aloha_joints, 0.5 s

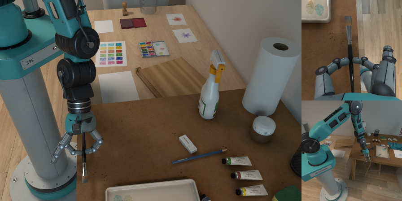R joints 5 55 116 20 -10 129, 502 -145 161, 29 -36 -89, -70 -71 6, 6, tips 0 -13 107, 19 74 118, 0 8 109, -19 74 118. Camera 904 -426 781, -41 61 -67, 82 57 2
[0.088, 0.954, 2.031, 0.348, -0.176, 2.255, 0.05, 0.000, -0.013, 0.107, 0.019, 0.074, 0.118, 0.000, 0.008, 0.109, -0.019, 0.074, 0.118]

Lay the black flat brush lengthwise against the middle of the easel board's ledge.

[-0.017, 0.926, 2.076, 0.375, -0.153, 2.335, 0.00, 0.000, -0.011, 0.106, 0.019, 0.074, 0.118, 0.000, 0.003, 0.107, -0.019, 0.074, 0.118]
